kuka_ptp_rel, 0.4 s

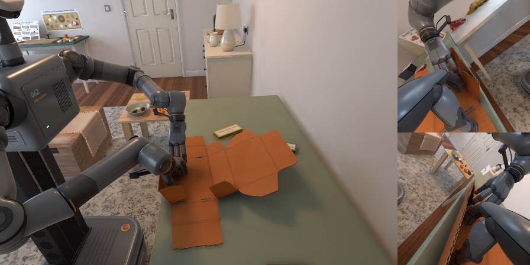R joints 34 53 -47 112 77 -57 -47, 524 -88 801, 23 1 -97, -5 100 0, 73, tips 16 2 124, 28 91 125, 6 92 125, -17 91 121. L joints 44 52 -54 111 80 -60 -28, 507 57 815, 0 3 -100, -11 99 3, 73, tips 17 -2 124, 28 -91 125, 6 -91 124, -17 -91 121. Torso joints 595. Base. Camera 675 -713 1406, -8 84 -53, 100 5 -6

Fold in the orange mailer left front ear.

R: PTP_REL {A1 -0.02, A2 0.03, A3 0.02, A4 0.05, A5 0.00, A6 0.00, A7 0.01}
R: GRIP(76.2)
L: PTP_REL {A1 2.81, A2 -0.58, A3 1.98, A4 -4.08, A5 4.00, A6 -2.59, A7 -2.94}
